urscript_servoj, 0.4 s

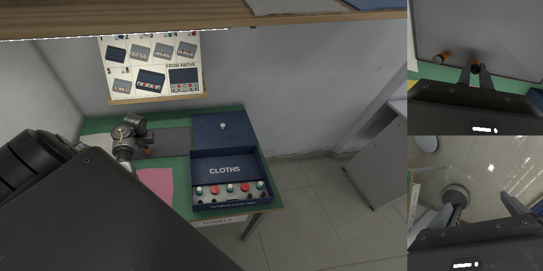R joints -35 127 17 112 -57 19 135, 437 -486 409, 0 0 -100, 0 -100 0, 110. L joints 10 16 52 75 -34 -85 25, 383 623 55, 9 10 -99, 69 -73 -1, 19. Torso joints 938. Base. Head 38 50. Camera 111 48 830, 51 39 -77, 61 -79 0
servoj([-0.6168, 2.2237, 0.3043, 1.9509, -0.9928, 0.3337, 2.3534]) # right
rq_move(0) # right
servoj([0.1746, 0.2841, 0.8993, 1.3025, -0.5996, -1.4805, 0.4297]) # left
rq_move(211) # left
set_torso([0.938])
set_base([0.000, 0.000, 0.0000])
set_head([0.6621, 0.8734])

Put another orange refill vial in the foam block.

servoj([-0.6173, 2.2236, 0.3041, 1.9500, -0.9925, 0.3339, 2.3527]) # right
servoj([0.2569, 0.2245, 1.0279, 1.4777, -0.6671, -1.6937, 0.3689]) # left
rq_move(224) # left
set_base([0.000, 0.000, 0.0001])
